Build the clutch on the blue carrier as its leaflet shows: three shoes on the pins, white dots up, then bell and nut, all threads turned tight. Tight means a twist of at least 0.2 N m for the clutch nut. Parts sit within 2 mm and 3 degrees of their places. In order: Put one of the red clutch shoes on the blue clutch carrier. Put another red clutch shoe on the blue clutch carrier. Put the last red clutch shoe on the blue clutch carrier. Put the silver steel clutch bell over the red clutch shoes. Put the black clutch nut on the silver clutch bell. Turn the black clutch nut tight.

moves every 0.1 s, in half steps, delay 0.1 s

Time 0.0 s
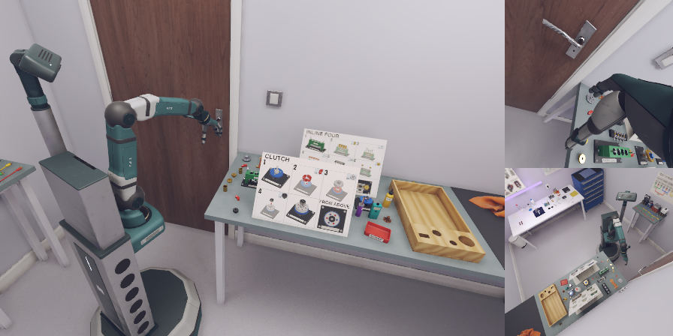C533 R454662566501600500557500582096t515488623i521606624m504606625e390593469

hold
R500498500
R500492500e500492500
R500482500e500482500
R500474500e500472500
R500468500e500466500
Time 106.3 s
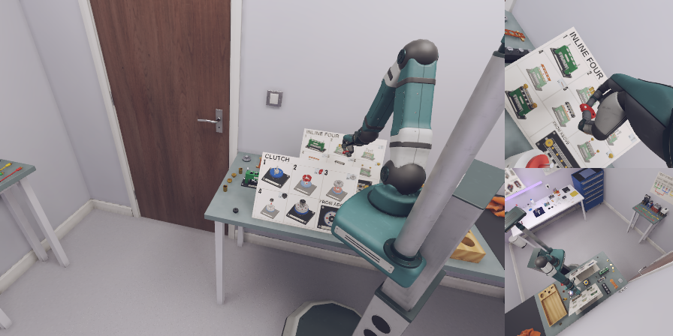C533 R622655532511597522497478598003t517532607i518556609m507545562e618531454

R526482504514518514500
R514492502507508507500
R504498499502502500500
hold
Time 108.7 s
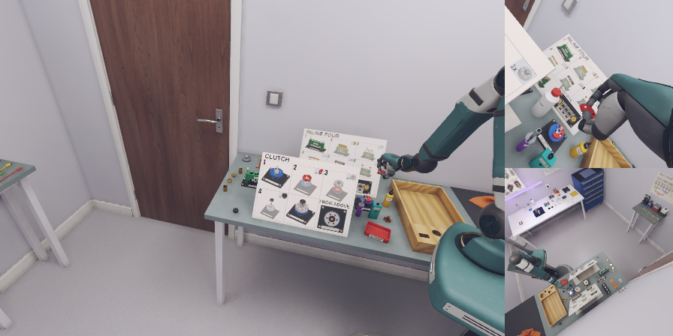C533 R644652485498595530492470595003t517532607i518556609m507545562e654530406

hold
hold
hold
hold
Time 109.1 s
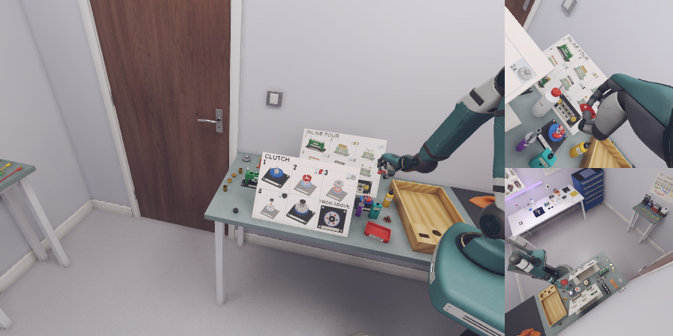C533 R644652485498595530492470595003t517532607i518556609m507545562e654530406

R503530514
R505560532497502501500
R505580547495504502500
R507586552493506506500
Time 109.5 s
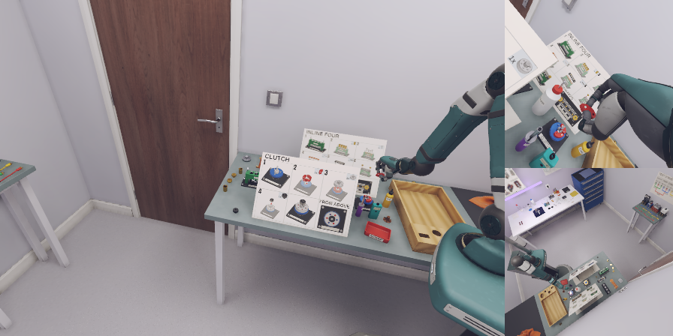C533 R644660490498596529493471595003t517532607i518556609m507545562e654538418

R505588552491508507500
R502588550486510509500
R500586549479510509500
R500582543476510507500
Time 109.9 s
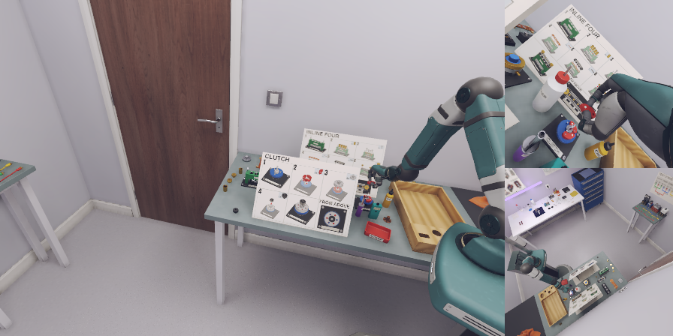C533 R645680501494598520501480598003t517532607i518556609m507545562e654553433

R498568532476508506500
R498550521481504503500
R500526511491502501500
R500508504
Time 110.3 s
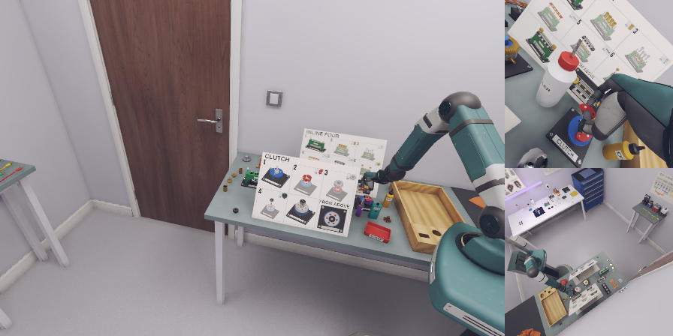C533 R644693506491599505506495600003t517532607i518556609m507545562e653562439

hold
hold
R499514502499502502500
R499528502
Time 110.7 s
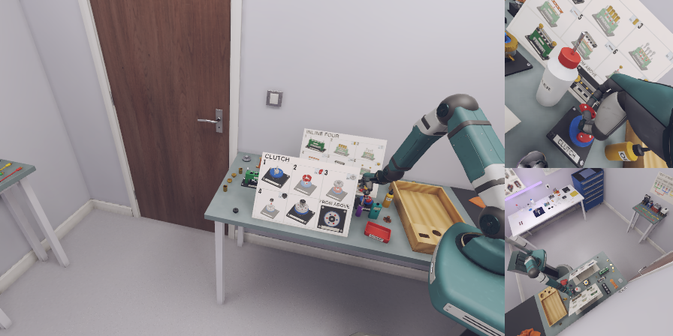C533 R644694507491599504506496600003t517532607i518556609m507545562e653563439

R499530502
R500524500
R501514498
hold
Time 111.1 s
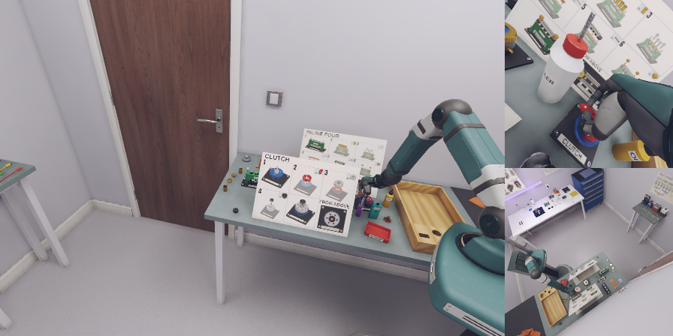C533 R644700507490599504507497600003t516532607i518556609m507545562e653568442

R500500500
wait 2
R500502500
R500506500
R500508500501498498500
R500508500
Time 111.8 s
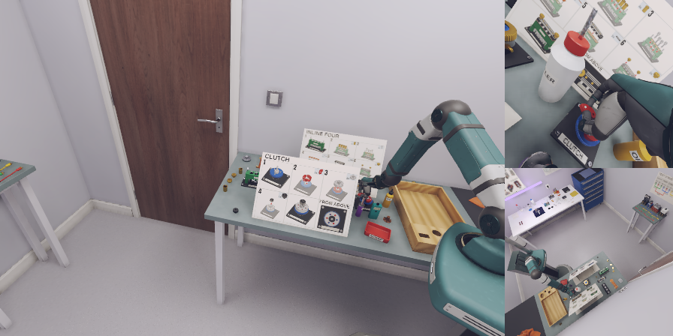C533 R644701507490599504507497600003t516532607i518556609m507545562e653569442

R500510500500500500500
R501512498
hold
R500502500
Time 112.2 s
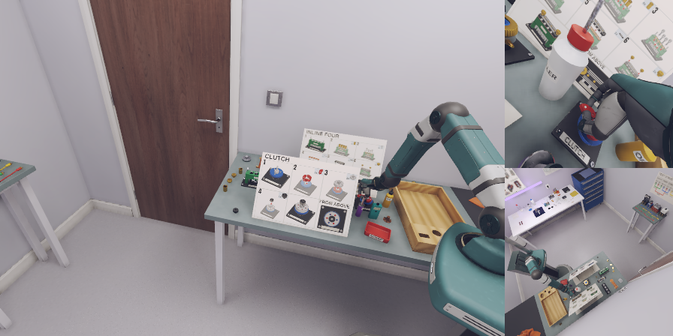C533 R644703507491599504506497600003t516532606i518556609m507545562e653571443

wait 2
Rt500502499i501495498
Rt501500500i500499500
Rt500498500i500502500
Rt500495501i500504499
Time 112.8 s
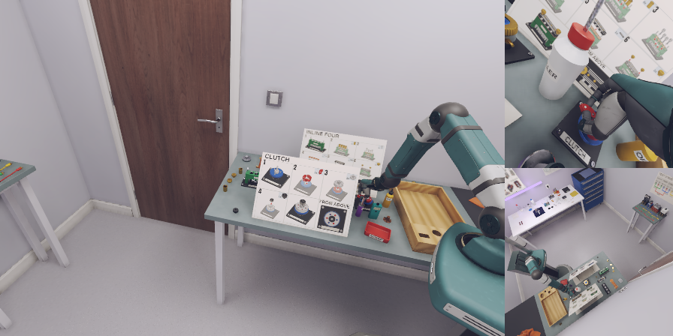C533 R644703507491599504506497600004t517531607i518557609m507545562e653571443

Rt499492501i499511499m500499503
Rt500495500i499509499m500498507
Rt500497499i499505499m500499509
Rt501499499
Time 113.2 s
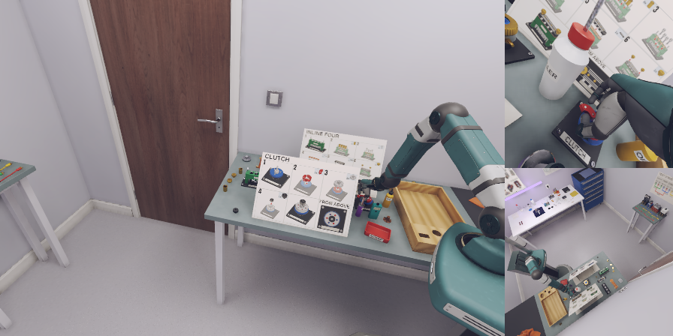C533 R644703507491599504506497600015t516525607i517566608m507543567e653571443

R500494500t501500500i500499500m500500505
R500480500t501503500
R500466500502500501500t498490502i498513502
R500456500506500500500t498484510i498522514
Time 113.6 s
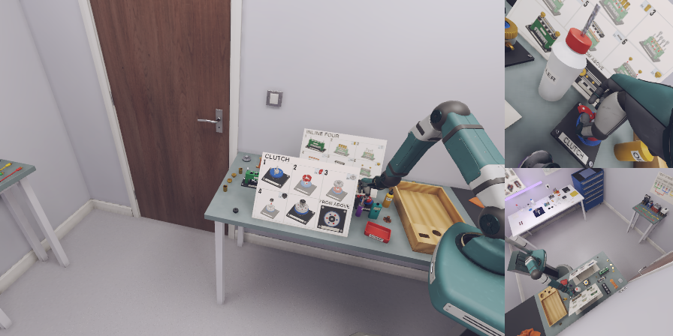C533 R644701507491599504506496600014t517526607i517566608m507543574e653569442

R500452500513498499500t498481516i498522517
R503456499518498498500t502487514
R504460500522498498500t500493507
R503460503526498500500t500498502
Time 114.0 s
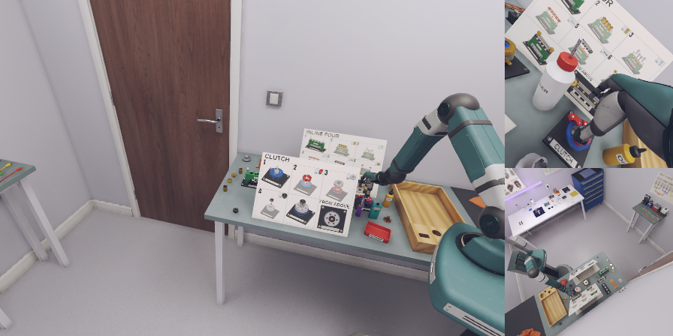C533 R645691507491598515505485599048t516504623i515591625m507543574e653562439

R504464506526500500500t500499501
R504468510523500501500t500499500
R502476516524500499500t499499500
R498486521526498500500
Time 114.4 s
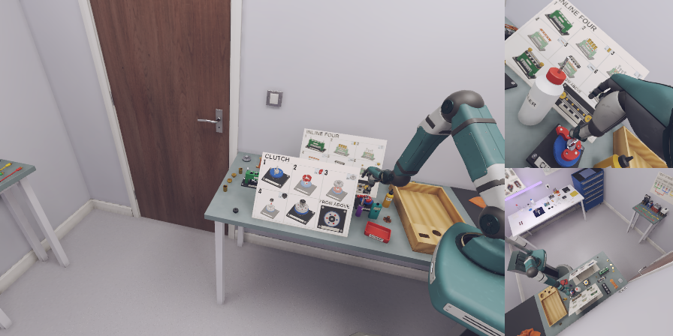C533 R646683510491594533505467594049t516503625i515591626m507543574e654559437

R494500526525496497500
R490518530524494493500
R488534530521492491500
R486546525517492490500
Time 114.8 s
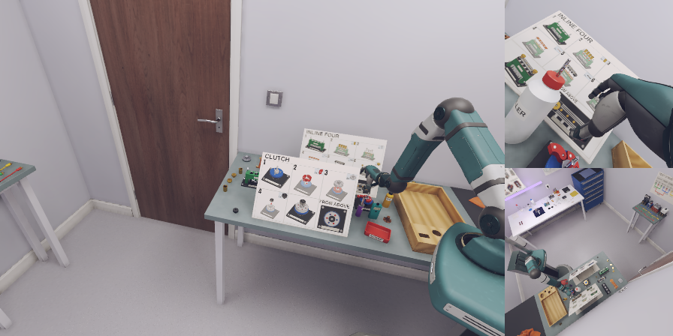C533 R644685517494586551499449586049t515503625i515591626m507543574e653570443

R487544516512494492500
R493536506
R492522493503498499500
R482508480500496500500
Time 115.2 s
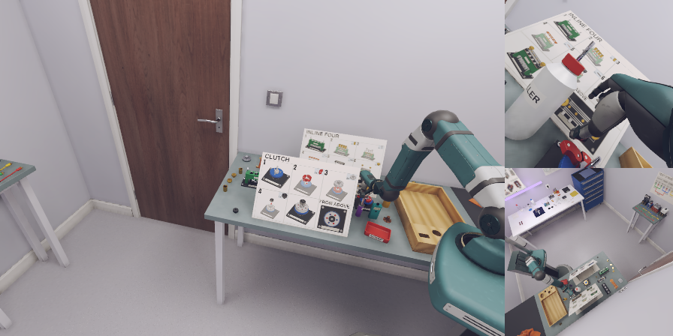C533 R642693519495583556494444583049t515503625i515591626m507543574e651579446

R478504468500496500500
R487500463
R498500461
R507500466
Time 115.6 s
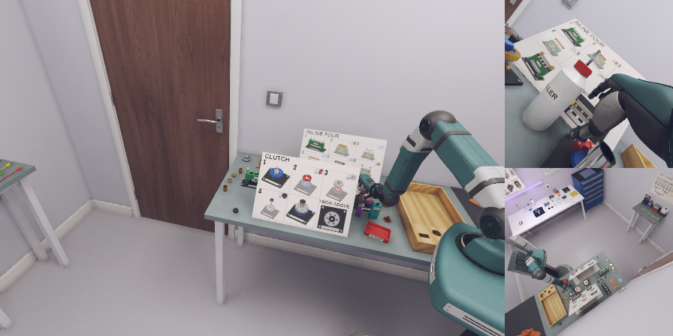C533 R639693512494583556492444582049t515503625i515591626m507543574e650578446

R511500477
R512500485500502500500
R512500492
R512500496500502500500
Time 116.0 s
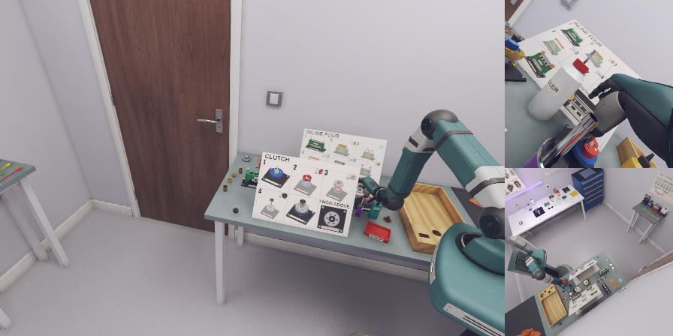C533 R641693508495583556493444583049t515503625i515591626m507543574e650577446

R509500499
R502500505
R496496511
R490490513
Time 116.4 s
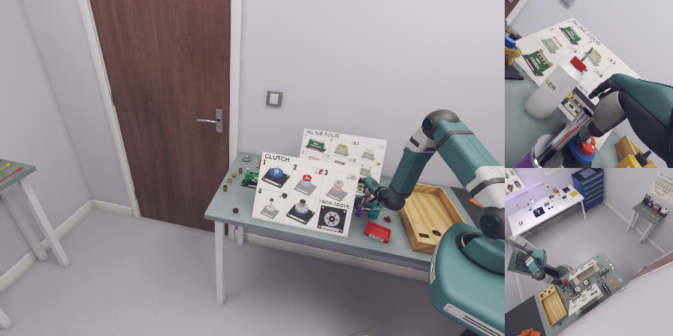C533 R643693508495583556494444583050t516502625i515591626m507543574e651577446

R494480510
R503468503
R522466500500504500500
R542470502500508500500
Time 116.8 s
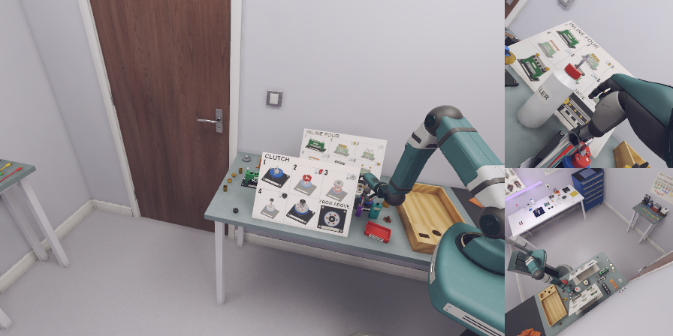C533 R642688510495583556494444583049t515502625i515591626m507543574e651574444

R556474505500512500500
R559476504500512500500
R547482501498510499500
R523492501
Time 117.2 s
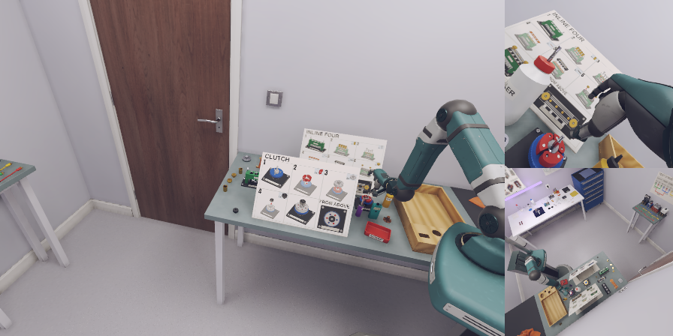C533 R654682510500583556501444583049t516503625i515591626m507543574e657568442

hold
hold
hold
R521476502489504500500t500504497i500493492
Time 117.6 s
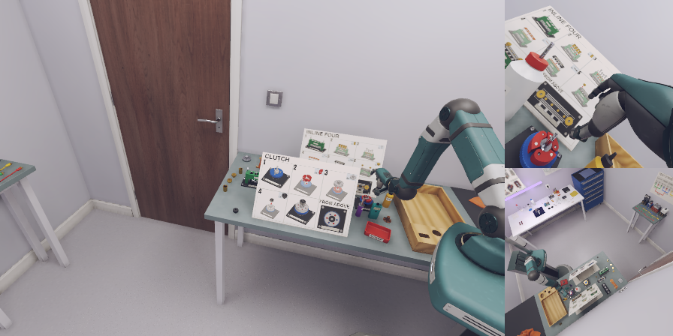C533 R656682511500583555502445583049t515503625i515591626m507543574e659567441

R542450504478508500500t500509490i500489485
R555434502474510500500t500512483i501490483
R561428503474512500500t501509485i502491490
R564424506480512501500t501508491i501497496
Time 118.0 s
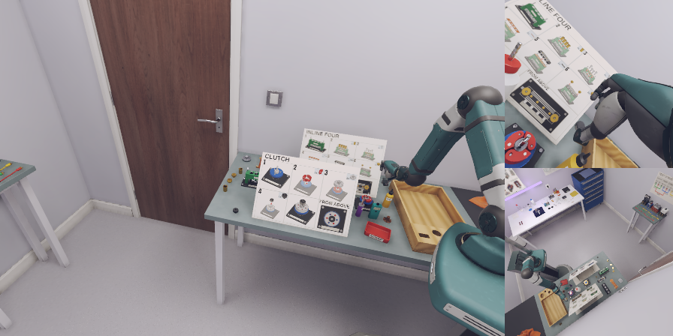C533 R665671511503591542507458590031t516515612i516578609m507543574e662555434

R565424504487512501500t500502497i500497499
R566426502493512502500t500501499
R561434503498512499500t500503499i501496499m500501499
R540460503t500501500i500499500m500501500
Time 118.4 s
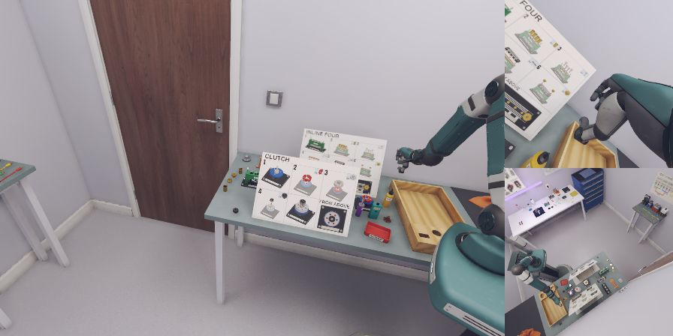C533 R680653511506594534517465592024t516519606i517573607m507543574e667540419

Rt500504499i500496499m500500499
Rt500499500i500499500m500500501
R501500498t500500501i500501501
Rt500499501
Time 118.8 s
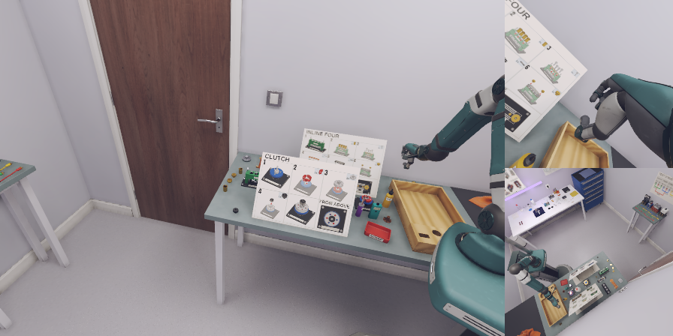C533 R682652512507594534517465592022t516521606i517571607m507544574e668539418

B504500502
B512500507
B521500511
B529500514
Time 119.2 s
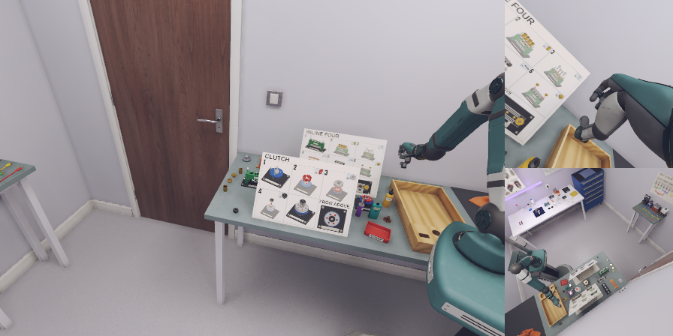C533 R677651514506594534516465592023t516520607i517573608m507544574e665539419

B536500518
B543501522
R499500502 B550501527
B555501530
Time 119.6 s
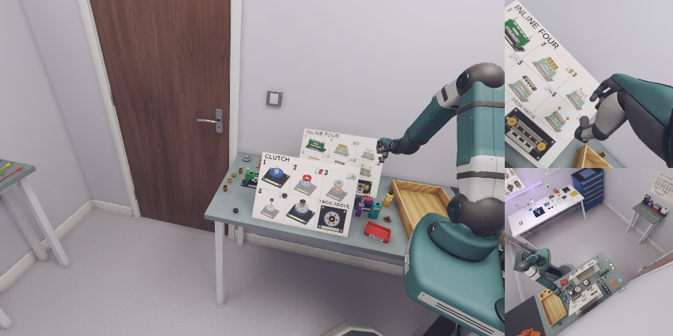C533 R653652524504594535510465593023t516520607i517573608m507544574e649539428

R497500501 B561502534
R498500499 B565502538
B567502538
B568502539
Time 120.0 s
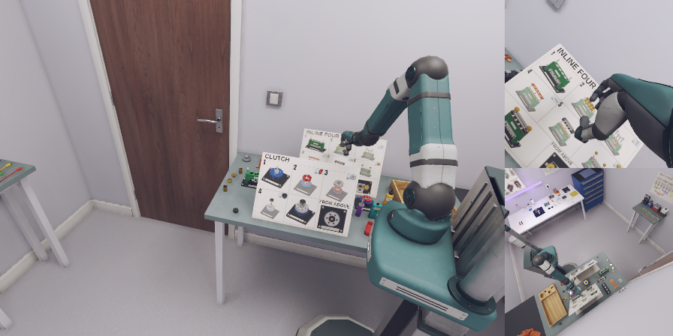C533 R612652537500594535500465594023t516520607i517573608m507544574e620539441

B570502540
B570503541
B569503541
B565502537
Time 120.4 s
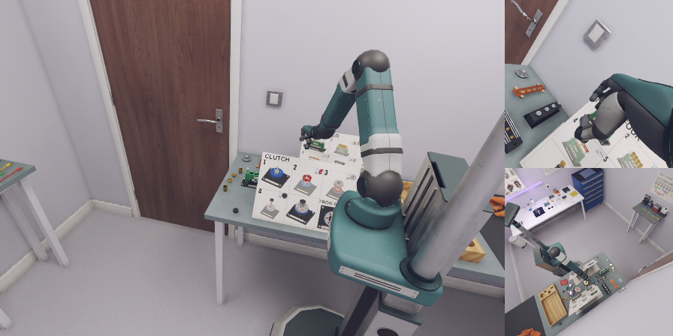C533 R559652548495594534486465593023t516520607i517573608m507544574e577539455

B562502534
B558502534
B553502531
B548501527
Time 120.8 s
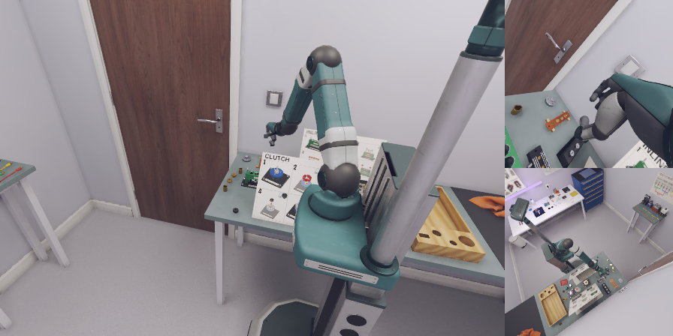C533 R524652550492594534478465591023t516520607i517573608m507544574e553539459

B541501522
B533501519
B525501515
R504498499 B517500509
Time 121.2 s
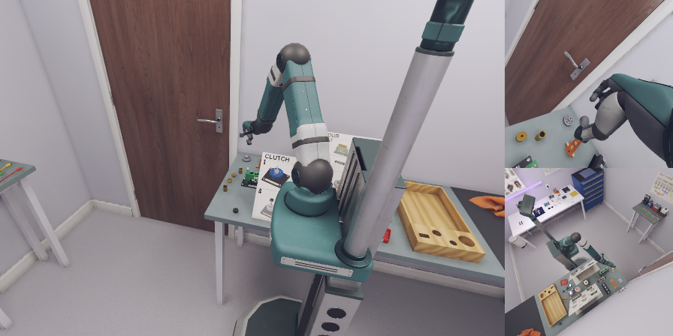C533 R497652550490594533472465589023t516520607i517573608m507544574e531539461

B508500504
R503500500498500501500
hold
hold
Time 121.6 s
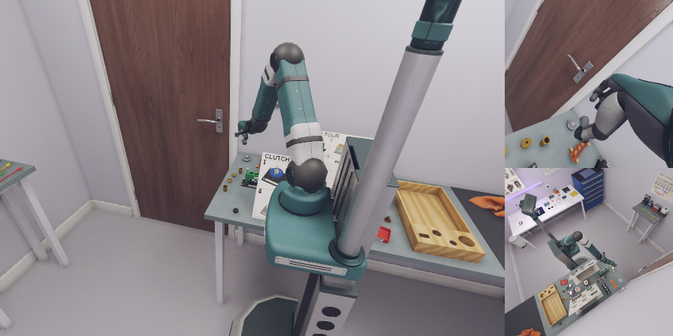C533 R494652551490594533472466590023t516520607i517573608m507544574e526539462

hold
hold
hold
R501504504500500500500
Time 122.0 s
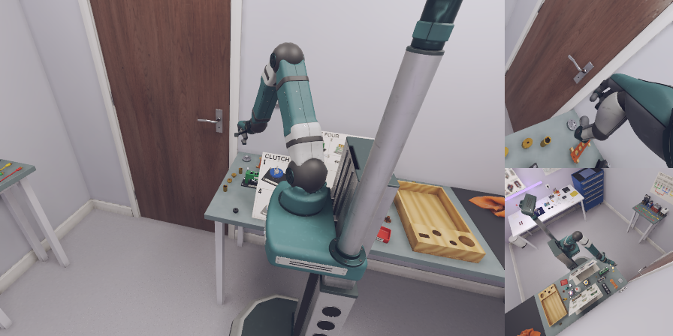C533 R493652550490594533471466589023t516520607i517573608m507544574e526539462

R505520522500502500500
R509540542500504500500
R513554559502504499500
R516562567500504497500
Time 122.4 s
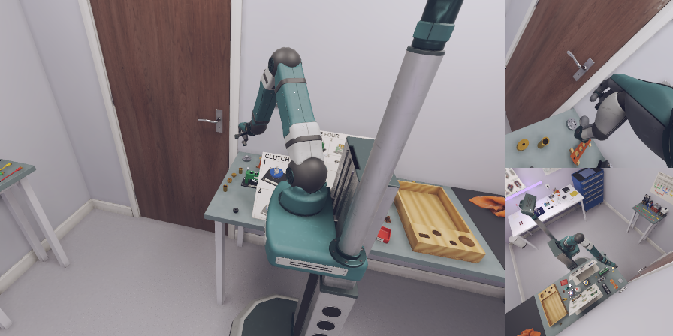C533 R494658556490594533473466590023t516520607i517573608m507544574e525543466

R518566568502504496500
R519566570501502494500
R517566571498500491500
R516566570497498490500
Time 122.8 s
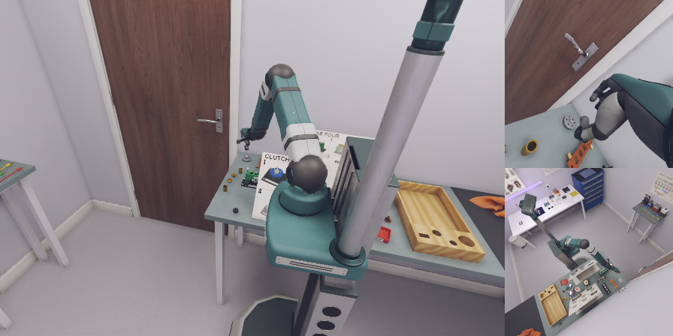C533 R498672572495595532473468591023t516520607i517573608m507544574e524558479

R516564570493498488500
R516564570487496485500
R513564569485492481500
R512564568483492483500
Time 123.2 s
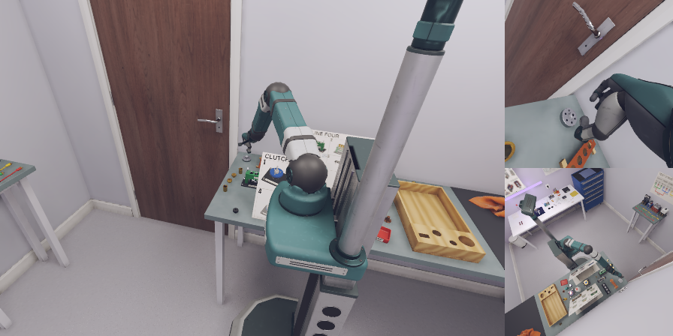C533 R501687587504597524468478592023t516520607i517573608m507544574e525575488

R511556558483492486500
R508542545487494487500
R505522525494496492500
hold
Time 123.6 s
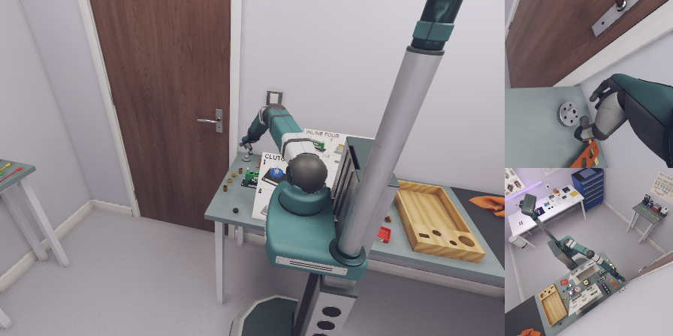C533 R504698598513598513461493592023t516520607i517573608m507544574e526597494

hold
R500500500
hold
R500504500500500500500
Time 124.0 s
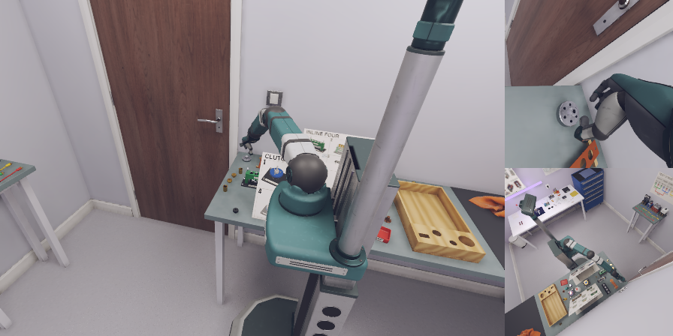C533 R504699598513598513461493592023t516520607i517573608m507544574e526599494

R499522498
R497542500
R497544500
R497534500
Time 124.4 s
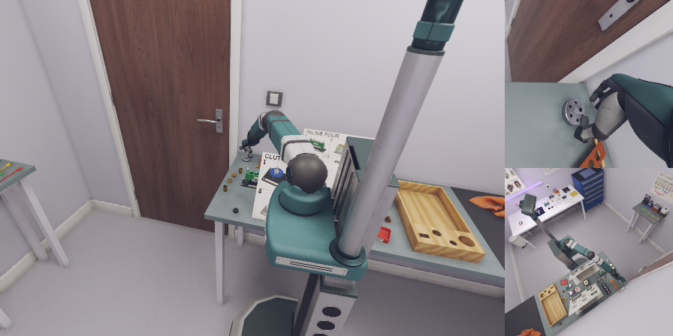C533 R504706598513598513461493592023t516520607i517573608m507544574e526606494

R499524498
R499518498
R500510500
hold
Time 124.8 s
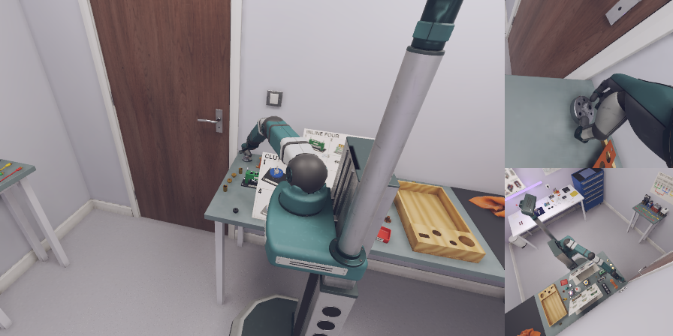C533 R503710598513598513461493592023t516520607i517573608m507544574e525610494

hold
Rt501505500i501495500
hold
Ri501495500
Rt500503500i500495500
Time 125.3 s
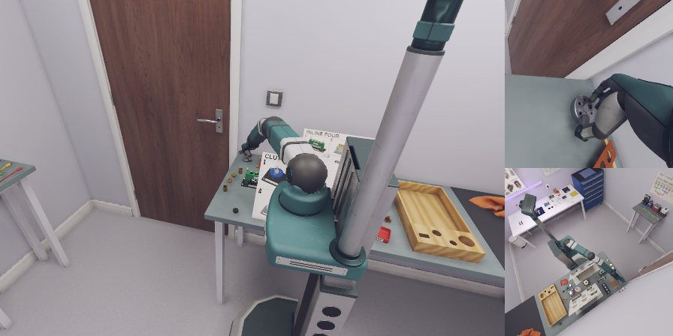C533 R503710598513598513461493592018t517524606i517569608m507544574e526610494

Rt500502500i500495500
Rt500502500i500495500
Rt501503500i501495500
Rt501504500i500500499
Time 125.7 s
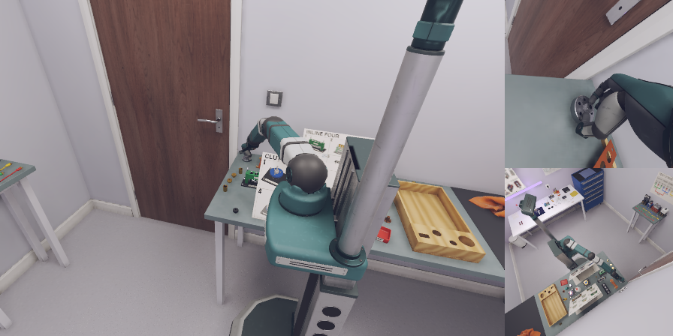C533 R503710598513598513461493592011t517527606i518563608m507544574e526610494

Rt501504500
Rt500501500i500499500
Rt500501499i501495499m500500499
Rt500504497i501492497m500500497
Rt501507497i502491496
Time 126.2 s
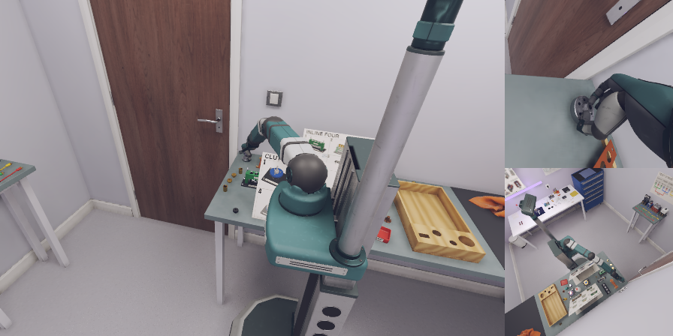C533 R503710598513598513461493592008t517530606i518562608m507544574e526610494

Rm500500497
R500496500t501508497i502491496m500500497
R500490500i501491496m500500497
R500480500m500500497
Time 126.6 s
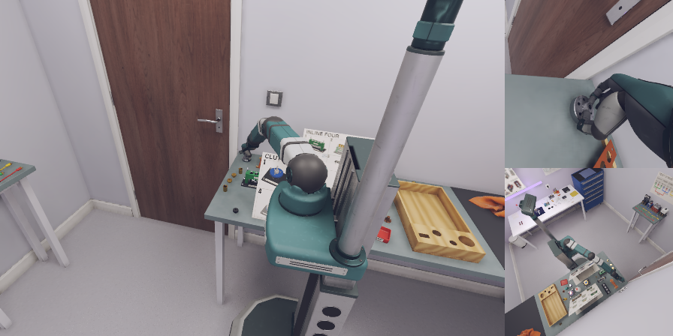C533 R503709598513598513461493592006t518531606i519561608m507544570e526610494

R500470500
R500474500m500500497
R498486501
R499496498m500500497
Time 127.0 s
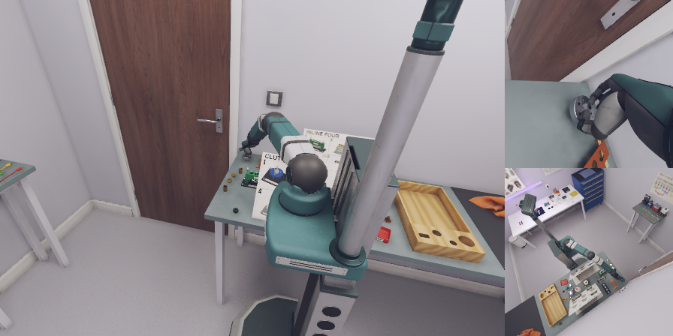C533 R503704598513598513461493592006t518531607i518561608m507544566e525605494

hold
hold
R504478483508506506500m500501499
R509454464515510511500
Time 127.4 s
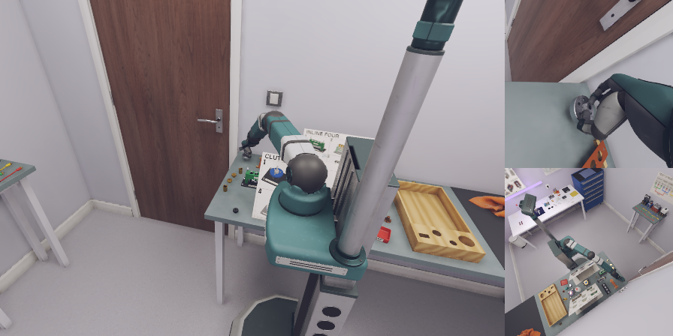C533 R503704597513598514461492592006t518531607i518561608m507544564e526600494

R514436447520512515500
R516432440520512518500
R516430440517512517500
R516430440514512517500
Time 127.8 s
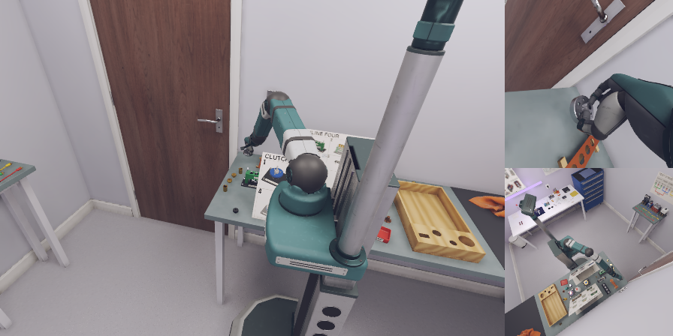C533 R505692588504596526470476592006t518531607i518561608m507545563e527582491

R514430442510510515500
R515430443506508511500
R514430445501506507500
R514430445498504504500
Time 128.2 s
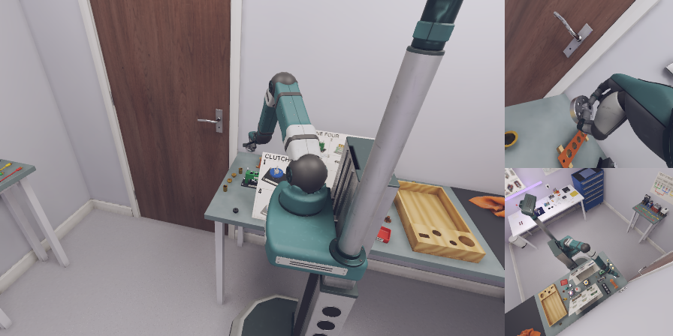C533 R509674574495594535481465592006t518531607i518561608m507545563e529559481

R514428445497502503500
R514430445
R513430443498502501500
R512436449
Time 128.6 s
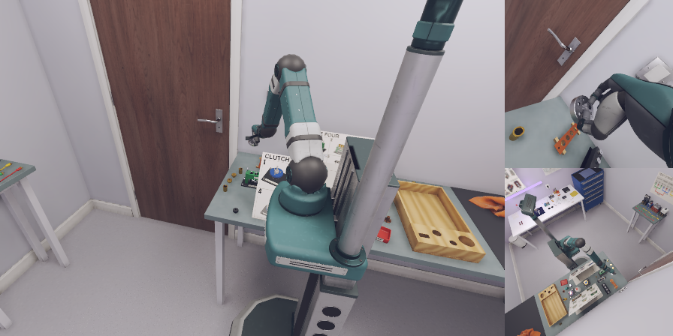C533 R511661563494594534483465592006t518531607i518561608m507545563e531547472

R506460469
R502486490497500500500
R500500503
hold
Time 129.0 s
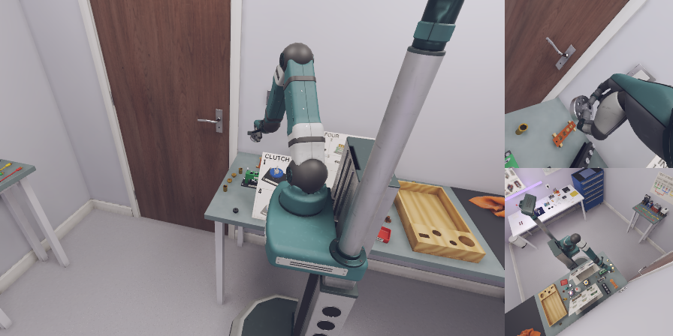C533 R513652555494594534484465592006t518531607i518561608m507545563e533539463

R499500498 B500500499
B495500498
B487500496
B478500494
